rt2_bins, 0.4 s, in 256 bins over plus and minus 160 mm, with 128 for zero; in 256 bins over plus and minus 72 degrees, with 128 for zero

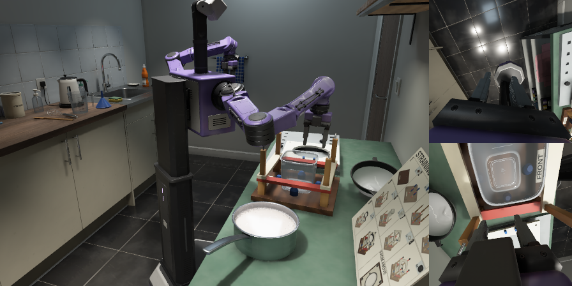R 298 -460 170, -3 4 -100, -60 80 5, 60. L 411 345 302, 0 1 -100, 24 -97 -1, 42. Base. Camera -607 -1293 578, 46 83 -32, 87 -49 -2

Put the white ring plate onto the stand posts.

0 191 156 107 127 127 130 93 128 128 128 128 128 128 141 128 128 128
